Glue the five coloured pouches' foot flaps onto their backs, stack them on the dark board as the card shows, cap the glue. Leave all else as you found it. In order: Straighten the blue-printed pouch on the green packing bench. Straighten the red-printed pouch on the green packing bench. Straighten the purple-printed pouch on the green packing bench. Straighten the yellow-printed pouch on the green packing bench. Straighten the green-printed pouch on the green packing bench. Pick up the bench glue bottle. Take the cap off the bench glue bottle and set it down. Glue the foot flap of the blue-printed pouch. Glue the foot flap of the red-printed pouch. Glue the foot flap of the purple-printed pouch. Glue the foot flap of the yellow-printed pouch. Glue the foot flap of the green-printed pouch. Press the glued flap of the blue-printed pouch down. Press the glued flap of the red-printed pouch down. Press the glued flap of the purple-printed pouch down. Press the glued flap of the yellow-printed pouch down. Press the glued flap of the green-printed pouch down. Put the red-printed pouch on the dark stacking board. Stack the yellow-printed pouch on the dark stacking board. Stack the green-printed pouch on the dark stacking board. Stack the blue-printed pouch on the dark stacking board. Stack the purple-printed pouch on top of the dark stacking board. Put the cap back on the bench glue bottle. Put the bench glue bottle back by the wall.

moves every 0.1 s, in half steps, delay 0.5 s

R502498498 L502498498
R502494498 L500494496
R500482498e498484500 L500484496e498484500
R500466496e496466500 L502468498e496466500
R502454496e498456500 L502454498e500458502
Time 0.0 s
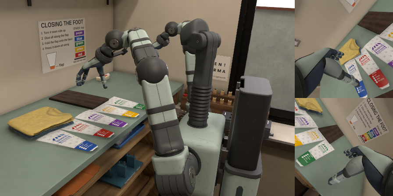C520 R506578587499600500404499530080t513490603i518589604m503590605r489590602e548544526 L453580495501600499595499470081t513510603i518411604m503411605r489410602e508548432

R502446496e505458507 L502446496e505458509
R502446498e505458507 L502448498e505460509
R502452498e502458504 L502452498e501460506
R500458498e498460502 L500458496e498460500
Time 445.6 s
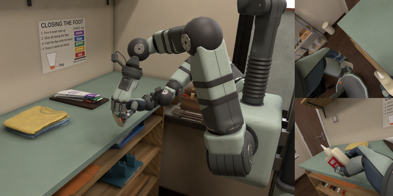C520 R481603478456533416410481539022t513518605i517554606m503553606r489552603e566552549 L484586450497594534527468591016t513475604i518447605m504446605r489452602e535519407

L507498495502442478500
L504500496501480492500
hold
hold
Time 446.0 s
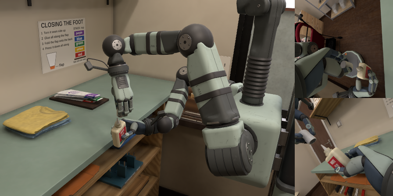C520 R481613461455509411412477542022t513518605i517554606m503553606r489552603e547580544 L484586450497594534449470581016t513475604i518447605m504446605r489452602e535525427

R502498498 L502500498500500500500
Rt500524493i500486495
L500504500500500498500t503481493i499514495m500508496e490504497
L496516504500502496500t503480493m500508497e480508496
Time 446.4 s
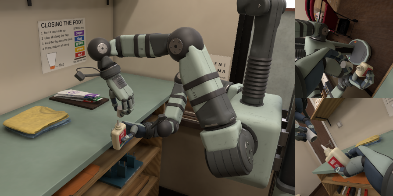C520 R481613460455508411412476542022t513518605i517554606m503553606r489552603e545585543 L484586450497594534421477557016t513475604i518447605m504446605r489452602e529527425

L489524505498502496500e474514500
L487524505498502496500e474516504
L493526505500502496500e476516502
L499530508e474516500
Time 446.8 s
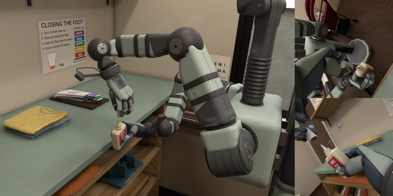C520 R481613460455508411412476542022t512518605i517554606m503553606r489552603e545585543 L484586450498594534421477557016t513475604i518447605m504446605r489452602e529527425

L501528508e476514500
L501520506e482510500
L504512504e488508501
L504510502e490508501
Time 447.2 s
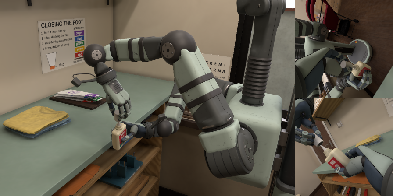C520 R481613460455508411412477542022t512518605i517554606m503553606r489552603e545585543 L482591451502594533421481558016t514475604i518447605m503446605r489452602e524529424

L504508502499522508500e505500507
L502506502500564524500e533484511
L502502502501594534500t500480493
Rt504525493i500487496 L504500502501602536500
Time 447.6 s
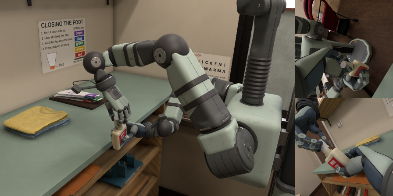C520 R481613461455508411412477542022t512518605i517553606m503553606r489552603e545584543 L482596453502594534421481558016t514475604i518447605m503446605r489452602e520531424

L502502502502604538500
L500502502502604538500
L500500500502604538500
L502498500502602538500e528476432
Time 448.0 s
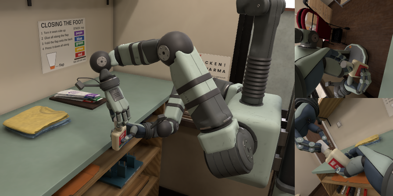C520 R481614461455508411412477542022t510518605i517553606m503553606r489553603e546585543 L482597453502594533444473579016t515475604i518447605m503447605r489452602e523529424

L504500500502602538500e493488407
L502500500501602536500e456506391
L500500498501602536500e431526379
L500500498503600536500e414552369
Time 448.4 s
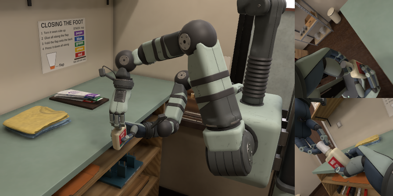C520 R481613461455508411412477542022t512518605i518554606m503553606r489552603e546585543 L482597454502594533523467592016t514475604i518447605m503447605r489452602e535521418

L502502498503600536500e402584364
L500502496502602538500e406612363
L499502494503600536500
L500502496501598536500e464616390
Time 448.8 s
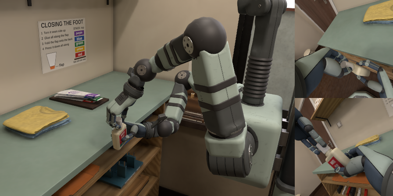C520 R482613461455508411412477542022t512518605i518554606m503553606r489552603e546585543 L482597454503594533587482545016t514475604i518447605m503447605r489452602e535519399

L502502498501598536500
L500502498501600534500
L500502498501602536500t499480493
L500502500503604536500
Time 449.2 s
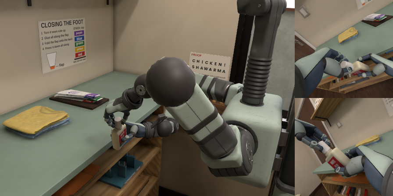C520 R481613460455508411412477542022t512518605i518554606m503553606r489552603e545585543 L483597454502594533595508471016t514475604i518447605m503447605r489452602e517535370

L500504500501604536500
L500504500501604536500
L500502500501584528500
L502502500501544514500
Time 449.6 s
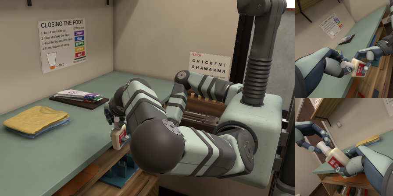C520 R481613460455508411412477542022t513518605i518554606m503553606r489552603e545585543 L483597454502594533546528416016t514475604i518447605m503447605r489452602e512557351

hold
hold
hold
L500502500499536512500
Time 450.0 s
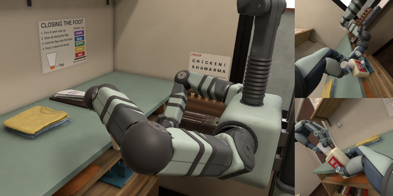C520 R481613460455508411412477542022t513519605i518554606m503553606r489552602e545585543 L483598454501594534468532411016t513475604i518447605m503447605r489452602e508559353

L500502500500566524500
L502500502500550518500
L504500502499520508500
hold
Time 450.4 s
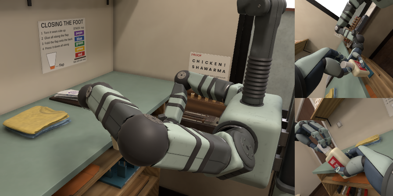C520 R481613460455508411412477542022t513519605i518554606m503553606r489552602e545585543 L483598454502594534456532416016t513475604i518447605m503446605r489452602e506558356

hold
L500500500499536514500
L500500502500566524500
L502500504500550518500
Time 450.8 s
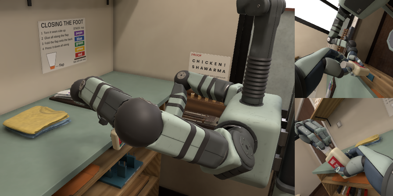C520 R481613461455508411412477542022t513519605i518554606m503553606r489552602e545585543 L482598454502594534429525434016t513475604i518447605m503446605r489452602e504553364

hold
L502500498500504502500
hold
Rt500524492m500493497 L502500500500506502500
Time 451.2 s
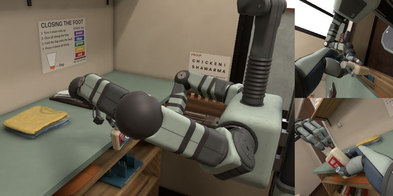C520 R481613460455508411412477542022t513519605i518554606m503553606r489552602e545585543 L482598453502594534417520449016t512475604i518447605m503446605r489452602e503551367

L502500502499536514500
L502500502500564524500
L504498504500550520500
hold
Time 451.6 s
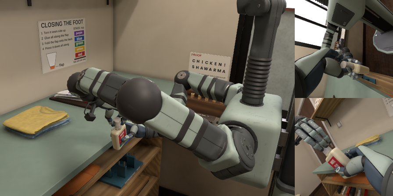C520 R481613460455508411413476542022t513519605i518554606m503553606r489552602e545585543 L482598453502594534409516462016t513475604i518447605m503446605r489452602e503546374

hold
hold
L502500502501534512500
L502500504500562522500
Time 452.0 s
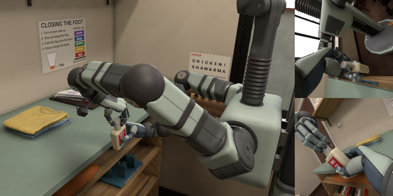C520 R481613460455508411413477542022t512518605i518554606m503553605r489552602e545585543 L482598453502594533401506490016t514475604i518447605m503447605r489452602e504541383

L503498506498546518500t496481493m501508497
hold
hold
L500500496
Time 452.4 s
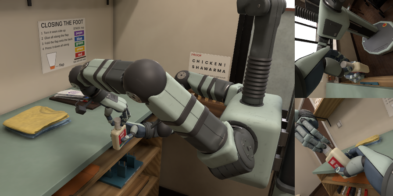C520 R481613460455508411413477542022t512518605i518554606m503553605r489552602e545585543 L482598453502594534400504496015t515475604i518447605m503447605r489452602e505539385

L500500500502506502500t494482493m501508496
Rt500524493i499485495 L502498502501532512500t493483494i499512496
L504498504500556520500e524482563
L506498505501542516500t495486495i499506498m501510496
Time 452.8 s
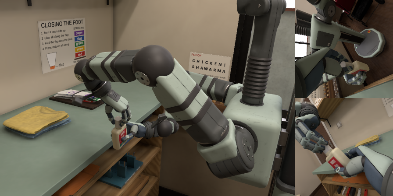C520 R481613461455508411413477543022t513518605i518554606m503553605r489552602e545585543 L482598454502594533403494523014t516474604i518448605m503446605r489452602e509534396

L502498500t495491497i500501500r500501499
Lt495495498i500498501m501508497r501504498
hold
Lt496495498m500506498r501503499
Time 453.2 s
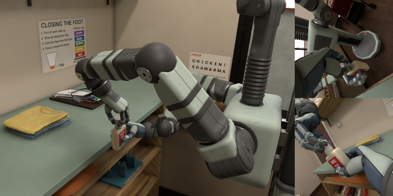C520 R481613460455508411413477542022t513518605i517554606m503553605r489552602e545585543 L482598454502594533408489537011t514472604i517452604m503445605r489452602e510533399

L504498500500502500500t499498500i500501500m500502500r500501500
Lt500499500m499500500r500499500
Lt499500500i500500499m500499500
Lt499500500i500499500r500498500
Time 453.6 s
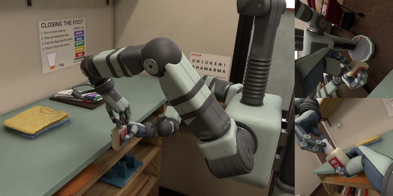C520 R481613460455508411412477542022t512518605i517554606m503553605r489552602e546585543 L482598454502594533414485548011t513472604i517453604m504445605r489452602e513531404

Lt499501500i500498500m500499500r500498500
Lt499503499i500497500m500497499r500496500
Lt498509500i500490501m500493500r500492500
Lt498514500i500483501m500490500r500490500
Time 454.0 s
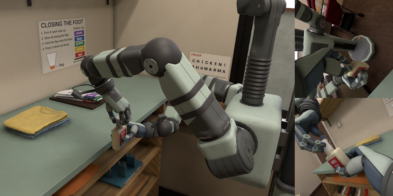C520 R481613461455508411412477542022t512518605i517554606m503553605r489552602e546585543 L482598454502594533414485549012t514473604i517453604m503444606r489451603e513531404

Lt499513501i500479500m500489500r500487500
Lt500512501i500484500m500490500r501489500
Lt500509500m500492500r500489500
Li500498501m500496500r500492500
Lm500499500
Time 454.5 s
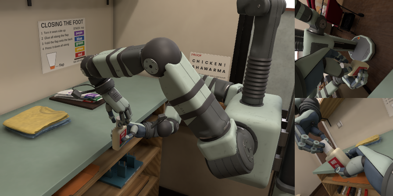C520 R481613460455508411412477542022t512518605i517554606m503553605r489552603e546585543 L482598454502594533414485549020t514476604i517448604m503440605r489446603e513531404

Lm500501500
hold
L502498500500494498500
L502500500499470490500
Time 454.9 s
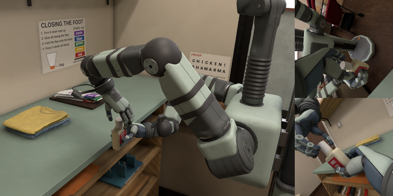C520 R481613460455508411412476542022t512518605i517554606m503553605r489552602e545585543 L482598454502594533414485549052t513491605i517427605m503428605r490432603e513531404

L502500498498444480500
L500500496500432476500
L500498496500430476500
L502498498498432476500
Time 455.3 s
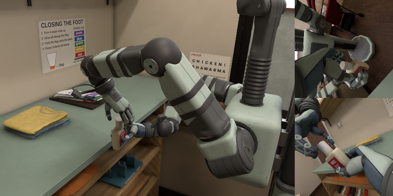C520 R481613460455508411412476542022t512518605i517554606m503553605r489552602e545585543 L482598454502594533414485548054t512494604i517427606m503427605r489427603e513531404

L504498500498436476500
L502498500499458484500
L502498500
hold
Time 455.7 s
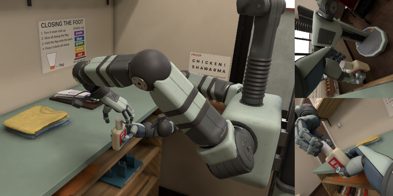C520 R481613460455508411412477542022t512518605i517554606m503553605r489552602e546585543 L482598454502594533401498510054t512494604i517427606m503427605r489427603e507536394

Rt502525493r500498500
hold
hold
Rr501496499 L504496498
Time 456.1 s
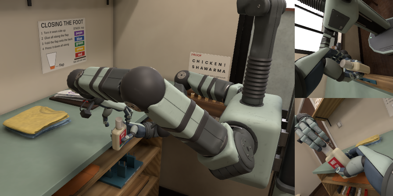C520 R481613460455508411412476542022t512518605i517554606m503553605r489552602e546585543 L482598454502594533405512472054t512494604i517427606m503427605r489427603e504542380

L508492499t500497501m500502500r500501500
Lt500494501i500503500m500505500r500505500
Lt500491500i500507500m500508500r500508500
Lt500490500i500510500m500510500r500510500
